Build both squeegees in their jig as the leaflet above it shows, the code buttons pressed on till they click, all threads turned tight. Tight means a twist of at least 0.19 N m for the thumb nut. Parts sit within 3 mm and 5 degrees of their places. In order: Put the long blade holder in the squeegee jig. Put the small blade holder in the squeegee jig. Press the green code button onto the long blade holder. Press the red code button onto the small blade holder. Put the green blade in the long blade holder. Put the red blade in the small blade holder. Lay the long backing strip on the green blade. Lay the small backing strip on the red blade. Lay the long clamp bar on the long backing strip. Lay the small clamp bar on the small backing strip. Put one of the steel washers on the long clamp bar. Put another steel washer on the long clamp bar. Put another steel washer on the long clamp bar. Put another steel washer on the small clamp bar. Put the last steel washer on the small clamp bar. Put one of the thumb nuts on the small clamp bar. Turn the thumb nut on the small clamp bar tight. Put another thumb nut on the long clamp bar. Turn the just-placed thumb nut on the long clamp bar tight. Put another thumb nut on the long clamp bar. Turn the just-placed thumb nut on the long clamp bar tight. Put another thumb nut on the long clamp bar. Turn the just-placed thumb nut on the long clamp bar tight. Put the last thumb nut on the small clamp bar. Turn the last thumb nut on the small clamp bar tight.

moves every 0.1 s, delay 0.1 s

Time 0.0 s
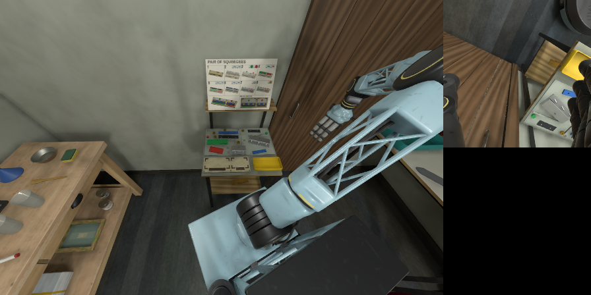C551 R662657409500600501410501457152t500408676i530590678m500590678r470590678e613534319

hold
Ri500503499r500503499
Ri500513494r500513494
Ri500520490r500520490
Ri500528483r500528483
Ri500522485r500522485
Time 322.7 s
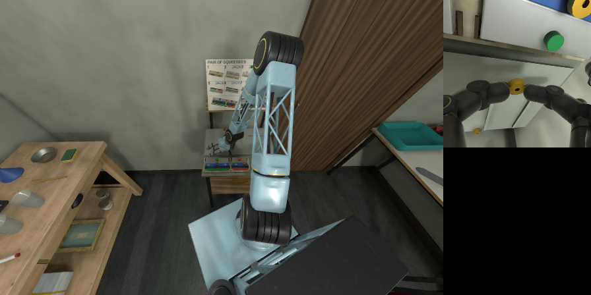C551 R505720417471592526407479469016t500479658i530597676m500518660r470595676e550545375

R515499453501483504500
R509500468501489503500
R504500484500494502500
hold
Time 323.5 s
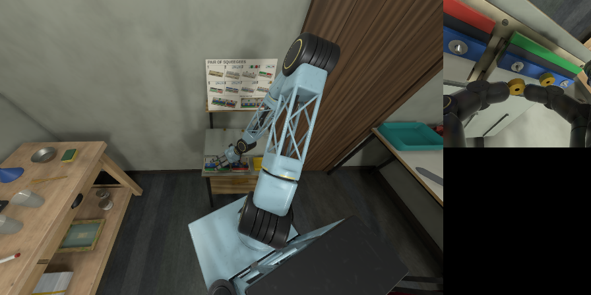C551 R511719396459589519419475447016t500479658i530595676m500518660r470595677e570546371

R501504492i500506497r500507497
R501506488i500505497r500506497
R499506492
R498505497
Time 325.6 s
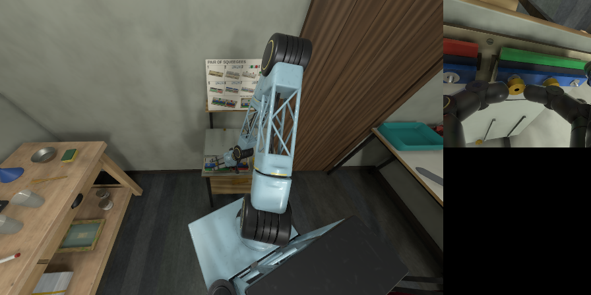C551 R511722393466589529408475470017t500477658i530596676m500518660r470596676e553547375

Rt500497500m500503500
Rt500497500
hold
Rt500499500i500512493m500501500r500512494
R500500500499499499500t500501500i500517490r500520488
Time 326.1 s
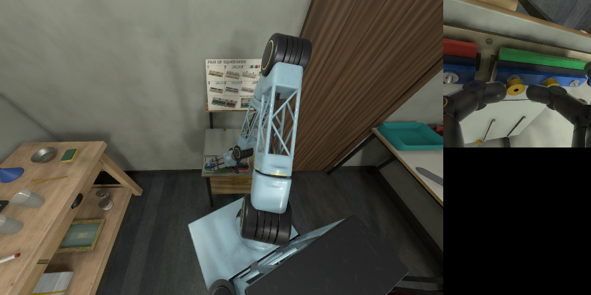C551 R511723393466589529408475470023t500475658i530596676m500521660r470596676e553547375

R500500500493494495500i500516490r500520488
R499499501488489490500i500516489r500516488
R499498503486487487500i500513490r500510492
R499498502485487486500r500507494
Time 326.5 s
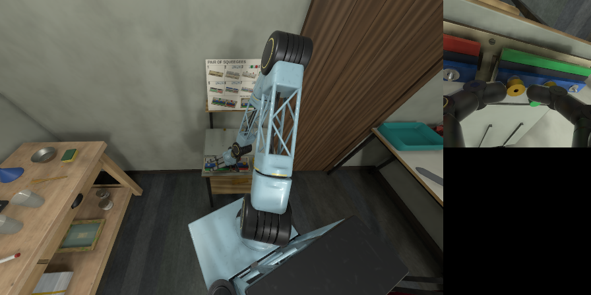C551 R511723393470593519409478465023t500475658i530614665m500522660r470617663e552544374

R500498502486487486500i500505496
R500498502488488487500
R499499501492493491500
R499499501
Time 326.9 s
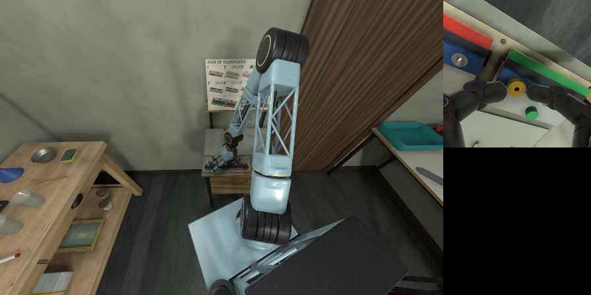C551 R511722393484599499413486453023t500475658i530624657m500522660r470624658e548543373

hold
hold
hold
R500501499t500502500m500499500
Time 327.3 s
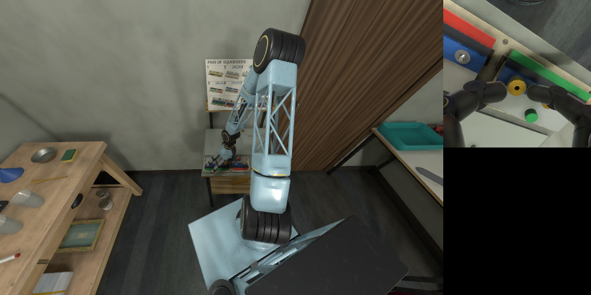C551 R511722393490599494414488450023t500475658i530624657m500522660r470624657e546544374

R501501499t500505500m500495500
hold
Rt500504500m500495500
Rt500500499m500498499
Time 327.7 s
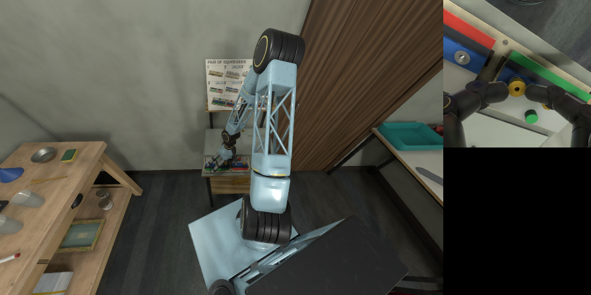C551 R511722393490599494414488450017t500478658i530624657m500519660r470624657e546544374

Rt500502498i500497502m500495497r500495504
R500500500500503500500t500503497i500495504m500494496r500494505
R500500500500519500500t500505498i500494505m500492497r500493506
R500499500500537500500i500492506m500492496r500493505
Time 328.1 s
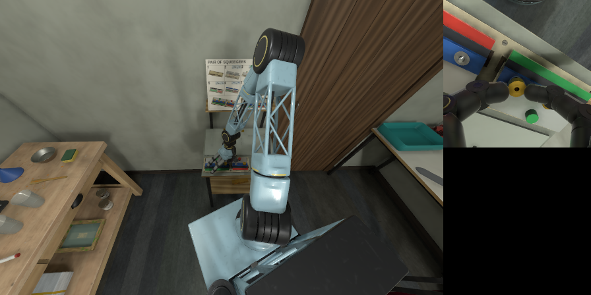C551 R511722393490599494412488454017t500478657i530621660m500519660r470620661e546544374

R500499500500546500500t500506498i500492506m500491496r500492506
R500499500500548500500i500492506m500490495r500492505
R500499500500549499500t500507497i500492505m500489495r500492505
R500500500500549499500i500492505m500488494r500492505
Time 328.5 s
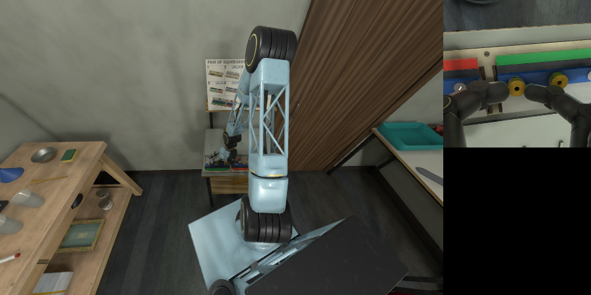C551 R511722393488599501401488508017t500478658i530613666m500519660r470612667e539541372

R500500499500548499500t500508496i500493504m500487493r500493504
R500500499500548500500i500492505r500493504
R500500499500548500500i500492504r500492504
R500500499500548499500m500488494r500493504
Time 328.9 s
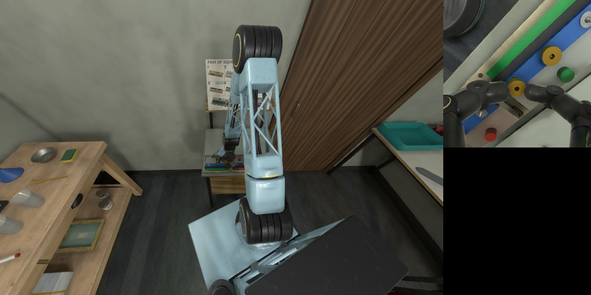C551 R512722393492599508437489576016t500479658i530602673m500519660r470602672e529540370

R500500499500547499500t500507497i500496502r500494503
R499500499500547499500i500497501
R499500499500548500500i500497501
R499500499500548500500
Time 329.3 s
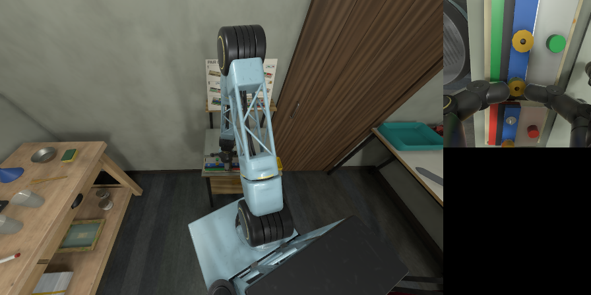C551 R512722393500599511500489599016t500479658i530596676m500519661r470595676e518539368

R499500499500545499500
R499500499500542499500t500506497m500489494
R499500499500530499500
R499500500500513500500
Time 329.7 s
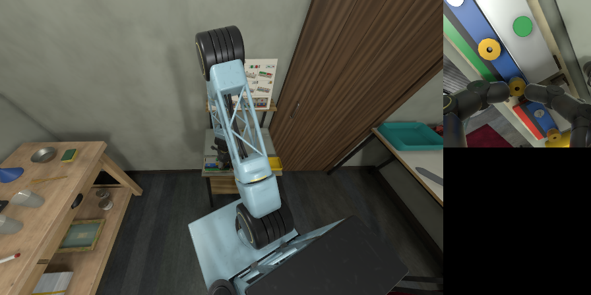C551 R512722393507599509559489580016t500479658i530595676m500519661r470595676e504540364

R500500500500502500500
hold
Rm500490495
Rt500502499m500495498
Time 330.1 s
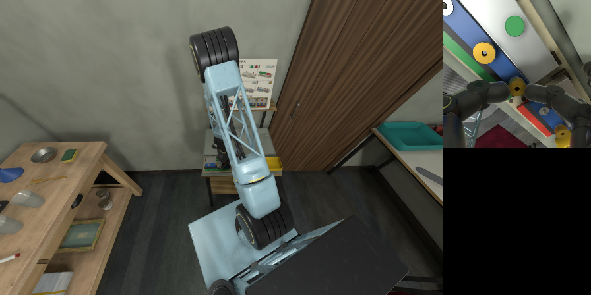C551 R512722393507599509564489576016t500479658i530595676m500519661r470595676e500541363

Rt500499500m500500501
Rm500501500
Rt500499500
R500500500t500498500m500502500
Rt500497500m500503500
Rt500497500i500505497m500503500r500505497
Ri500517491m500502499r500516492
Ri500520488r500517491
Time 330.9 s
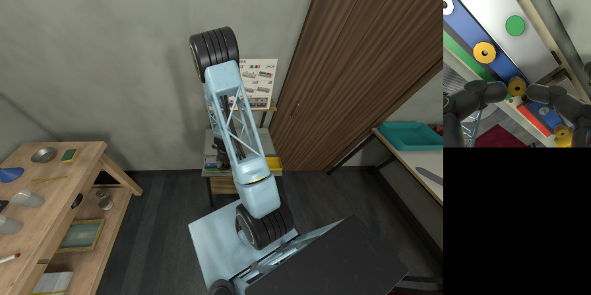C551 R512722393507599509563489577023t500476658i530597675m500522661r470597675e500541363

Ri500517490r500519487
R500500500500488500500i500513491r500514490
R501501500500471500500i500509493r500511491
R502501501500459500500i500507494r500507495
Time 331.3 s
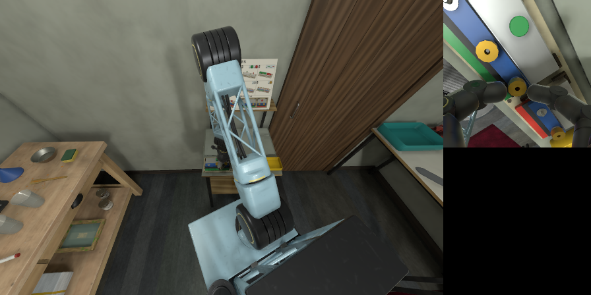C551 R512722393506599509554489583024t500475658i530619662m500523660r470620661e502540364

R501500501500454501500
R500500500500452501500r500504496
R501500500500452501500r500502498
R500500500500452501500
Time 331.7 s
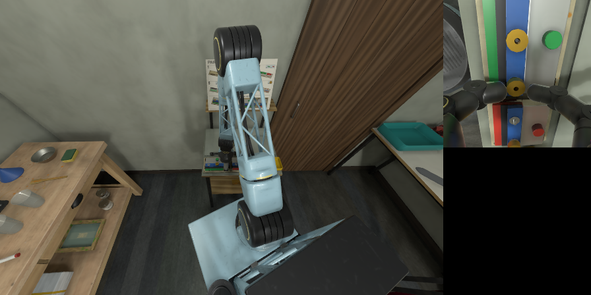C551 R512722394499599512491488599024t500475658i530624657m500523660r470624657e515540367

R500500500500452501500
R501500500500452501500
R501500500499452500500
R500500501499452500500
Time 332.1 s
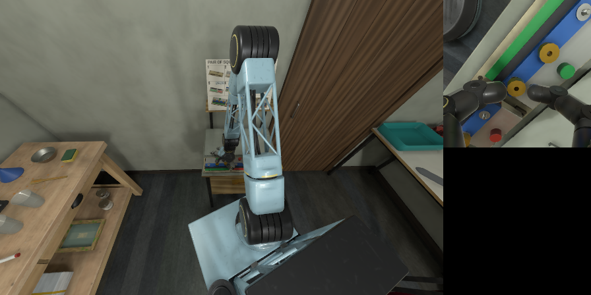C551 R512722394493599509436488576024t500475658i530624657m500523660r470625657e527540370

R499500501500452501500
R501500501500452501500e526504505
R501500500500452501500
R499500500499451500500
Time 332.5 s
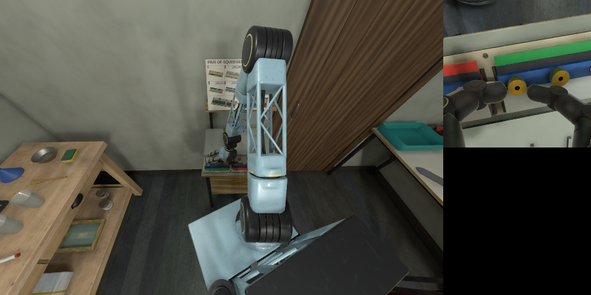C551 R511722394489599501401489509024t500475658i530624657m500523660r470625657e536541372

R500500500500452500500
R501500500500461500500t500503500m500497500
R500500500500479500500t500505500m500495500
Rm500495500
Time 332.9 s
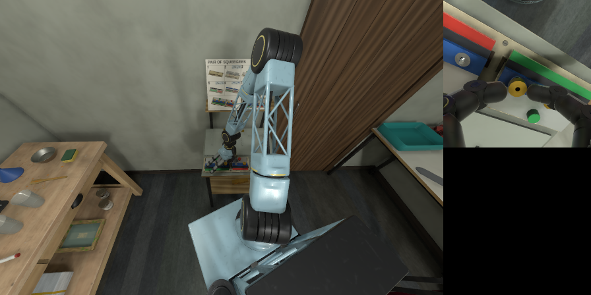C551 R511722393490599495414489449022t500476658i530624657m500521660r470625657e544543374

Rt500504500m500496500
Rt500500499m500498499
Rt500501498i500497503m500495497r500496504
R500500500500510500500i500494505r500493506
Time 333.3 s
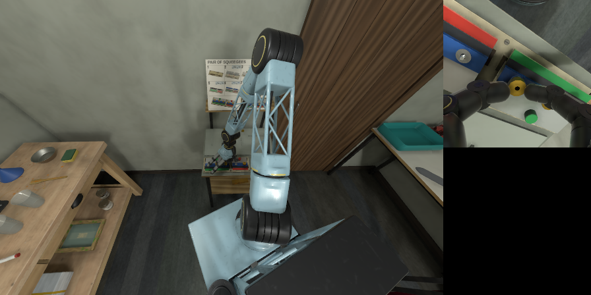C551 R511722393491599494415489449016t500479658i530624657m500519660r470625657e545544374

R500499500500528500500t500503499i500493506m500494498
R500499500500543500500i500494505m500494498
R500499500500549500500t500504498i500493505m500493497r500495504
R500499500500550500500t500505498i500494504m500492496r500494504
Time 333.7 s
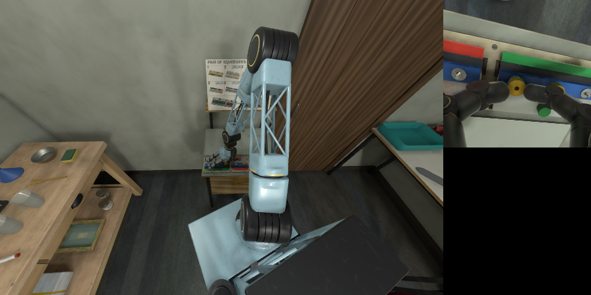C551 R511722394489599499401489489016t500478658i530617663m500518660r470618663e541542373

R500499499500550500500i500494504m500491496r500493505
R500499499500550500500t500506497i500492505m500490495r500494504
R500500499500550500500t500507497i500492505r500492505
R500500500500549499500i500492505m500489494r500492505
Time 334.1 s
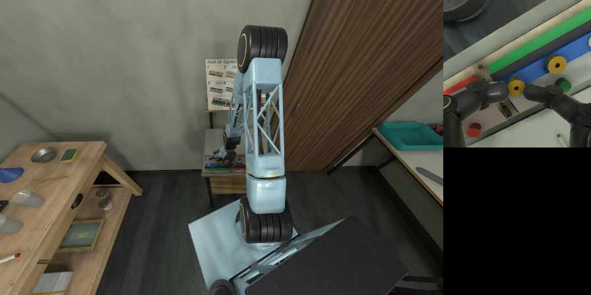C551 R511722394490599506419488558016t500478658i530608669m500518661r470610668e533540371

R500500500500549499500i500492505m500490495r500492505
R499500500500549499500i500492504r500493504
R500500499500550500500t500506497r500494503
R499500499500550500500m500491495
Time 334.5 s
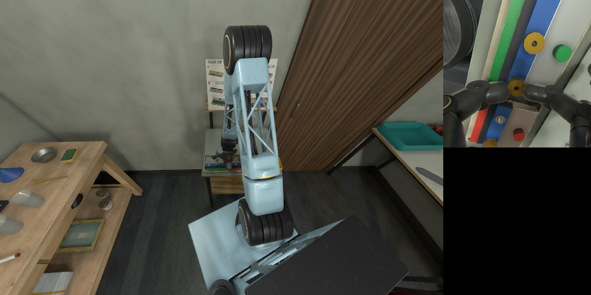C551 R512722394496599510468489594016t500478658i530600674m500518661r470602673e522539369

R499500499500549499500i500497501r500497501
R499500499500547499500r500496501
R499500499500544499500
R499500500500539500500r500498501
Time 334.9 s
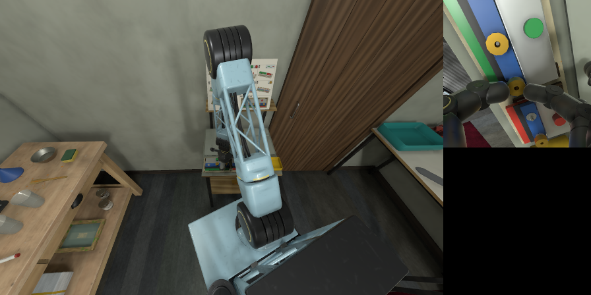C551 R512722393505599510545489589016t500478658i530595676m500518661r470596676e509540366

R499500500500525500500
hold
R500500500500501499500
hold
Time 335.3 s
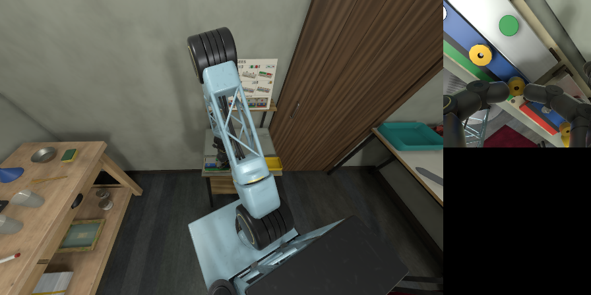C551 R512722393507599508570489571016t500478658i530595676m500518661r470595676e499541363

hold
Rt500504498m500493496
Rt500501500m500497499
Rt500499500m500501500
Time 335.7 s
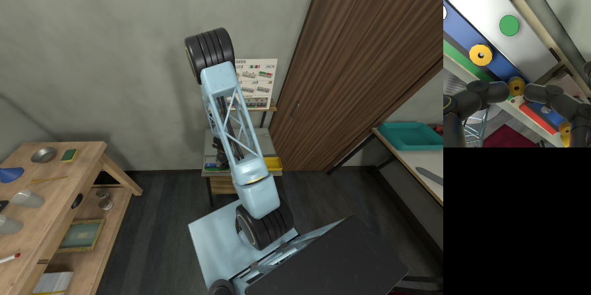C551 R512722393508599508569489571016t500479658i530595676m500518661r470595676e497541362

hold
Rt500498500
Rm500502500
Rt500497500i500507497m500504500r500507497
Ri500516491r500517491
Ri500517491r500520488
Ri500516490m500501499r500519487
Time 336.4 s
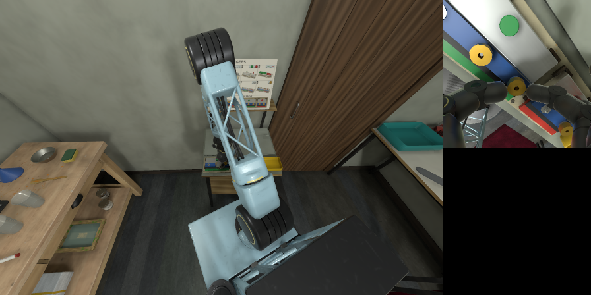C551 R512722393508599508569489571022t500476658i530601673m500522661r470602673e497541362

R500500500500498500500i500514490r500514489
R501500500500485500500i500511491r500509492
R501500500500471500500r500506495
R501501500500460501500i500504496
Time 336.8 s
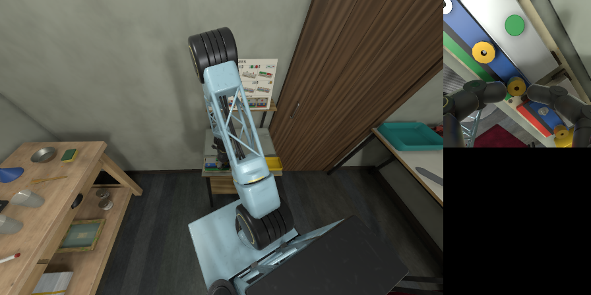C551 R512722393508599509563488577024t500475658i530620661m500522660r470621659e499541363

R500500500500454501500
R500500501500451501500
R500499501500451501500
R500500500500451501500i500501500
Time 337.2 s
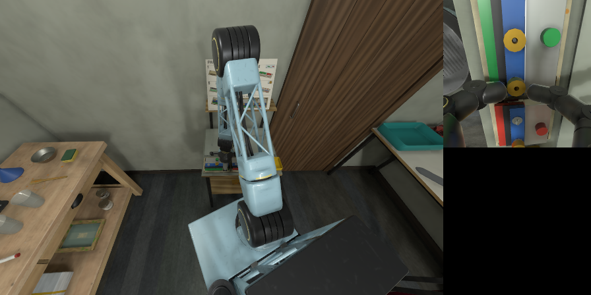C551 R512723394501599512506488599024t500475658i530624657m500522660r470625657e514540367

R501500500500450501500
R501500500500450501500
R501500501499451501500
R500500500499451500500
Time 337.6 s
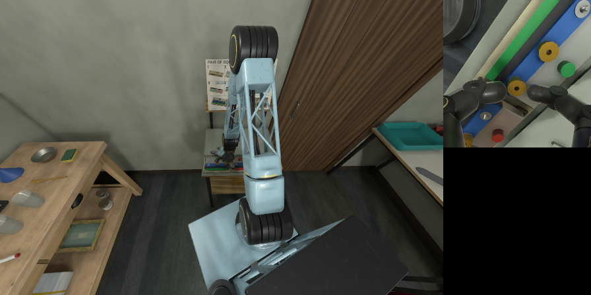C551 R511722394492599509432488572024t500475658i530625657m500522660r470625657e526540370

R500500500500451500500
R500500501500451501500
R501500501500451501500e526505505
R501500501499451501500
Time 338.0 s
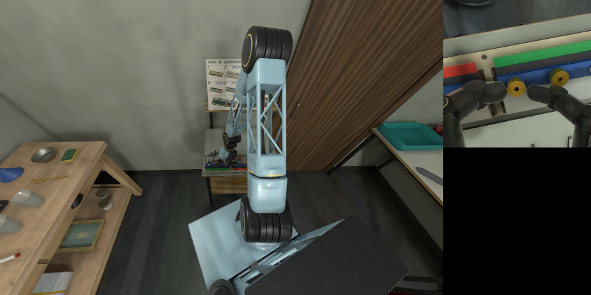C551 R511722394489599501401489510024t500475658i530625657m500522660r470625657e536541372

R499500499499450500500
R500500500500459500500t500504499m500497500
R500500501500479500500t500505499m500495500
R499500500500494500500t500505500
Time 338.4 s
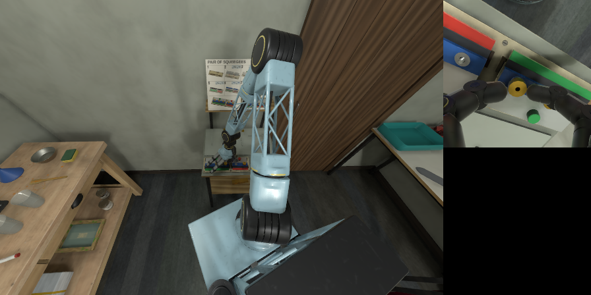C551 R511722393490599494414489450021t500476658i530625657m500521660r470625657e545544374

Rt500504500m500496500
Rt500499500m500499500
Rt500502498i500497502m500493497r500496504
Rt500505496i500494506m500488494r500493506
Rt500507496i500493506m500487493r500493506
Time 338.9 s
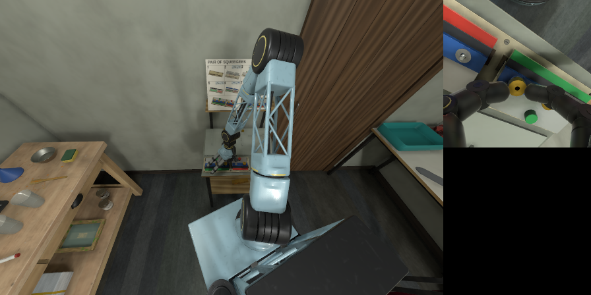C551 R511722393490599494415489448017t500478658i530624658m500519660r470624657e545544374

R501500500500510500500t500508496i500492506m500486493r500492506
R501499500500528500500i500492506r500492506
R501499500500543500500i500492506r500492506
R500499500500550500500i500492505r500492505
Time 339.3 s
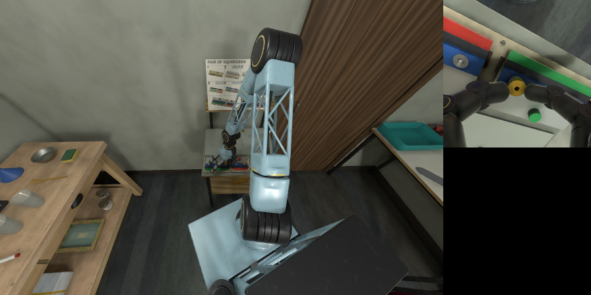C551 R511722393490599496408489464017t500478658i530614665m500519660r470615665e544543373

R500499500500551500500i500492505r500492505
R500499499500550500500i500492505m500487493r500492505
R500500500500549499500i500492505r500492505
R500500500500549499500t500507496i500493504m500488493
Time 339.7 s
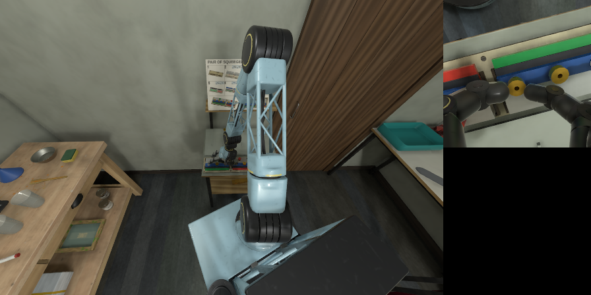C551 R511722394489599504407488534017t500478658i530605671m500519661r470605671e535541371

R500499500500550500500i500496502m500488494r500497501
R500500499500550500500t500507497r500499500
R499500499500549499500i500498500r500499500
R499500499500549499500i500498501r500497501
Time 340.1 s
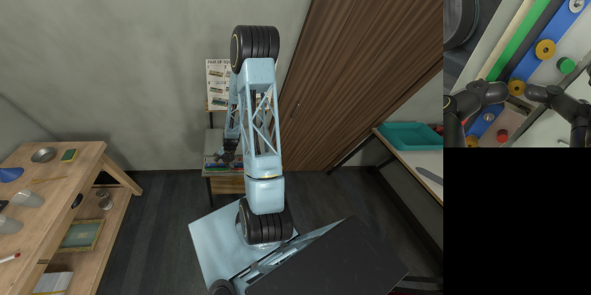C551 R512722394494599510453488587017t500478658i530599675m500519661r470599675e525540370

R499500499500549499500i500497501r500496501
R500500499500549500500i500497501m500489494r500496501
R499500499500548500500r500498501
R499500499500544499500t500506497
